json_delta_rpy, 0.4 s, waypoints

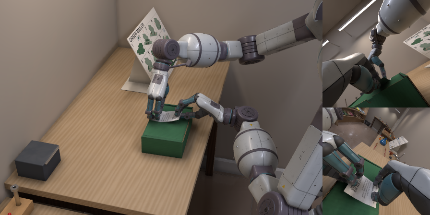R 691 -3 98, 4 -1 -100, 11 99 0, 22, tips 21 36 153, 30 78 154, 6 79 154. L 600 -15 106, 85 5 -52, -52 -3 -85, 0, tips 21 -47 153, 30 -65 154, 6 -67 153. Base. Camera 327 1342 1028, 21 -81 -54, -97 -26 1

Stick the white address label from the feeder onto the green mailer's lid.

{"right": {"position": {"x": 0.2, "y": -1.5, "z": -13.8}, "rotation": {"roll": -0.3, "pitch": 0.0, "yaw": 0.0}, "grip": 0.19, "thumb": {"thumb_x": 0.6, "thumb_y": 2.0, "thumb_z": -0.4}, "index": {"index_x": 0.0, "index_y": 1.4, "index_z": 0.9}, "middle": {"middle_x": 0.0, "middle_y": 0.3, "middle_z": 0.1}}, "left": {"position": {"x": 1.1, "y": -0.5, "z": -1.0}, "rotation": {"roll": 0.0, "pitch": 0.2, "yaw": 0.0}, "thumb": {"thumb_x": 0.3, "thumb_y": -3.5, "thumb_z": -1.0}, "index": {"index_x": -0.5, "index_y": 3.8, "index_z": -1.2}, "middle": {"middle_x": 0.1, "middle_y": -0.4, "middle_z": 1.2}}, "base": {"forward": -0.1, "left": 0.0, "turn_left": 0.0}}
